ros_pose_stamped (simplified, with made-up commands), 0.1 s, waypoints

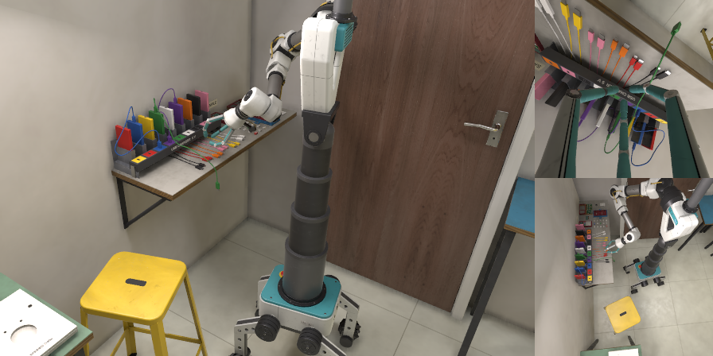R 458 -131 927, 70 -14 -70, 19 98 -1, 24, tips 0 -18 200, 16 9 200, -16 9 199. Base. Camera -278 1327 1737, 27 -81 -52, -94 -34 4
pose: {position: {x: 0.4583, y: -0.1313, z: 0.9266}, orientation: {x: 0.086, y: 0.918, z: -0.042, w: 0.384}}
gripper: {position: 0.0237}
thumb: {thumb_x: 0.0000, thumb_y: -0.0179, thumb_z: 0.1997}
index: {index_x: 0.0162, index_y: 0.0093, index_z: 0.1997}
middle: {middle_x: -0.0158, middle_y: 0.0091, middle_z: 0.1992}
base: {forward: 0.0000, left: 0.0000, turn_left: 0.000}

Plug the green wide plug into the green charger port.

pose: {position: {x: 0.3798, y: -0.0983, z: 0.8644}, orientation: {x: 0.086, y: 0.919, z: -0.040, w: 0.383}}
gripper: {position: 0.0231}
index: {index_x: 0.0153, index_y: 0.0093, index_z: 0.1998}
middle: {middle_x: -0.0159, middle_y: 0.0092, middle_z: 0.1992}
base: {forward: 0.0002, left: 0.0004, turn_left: 0.000}
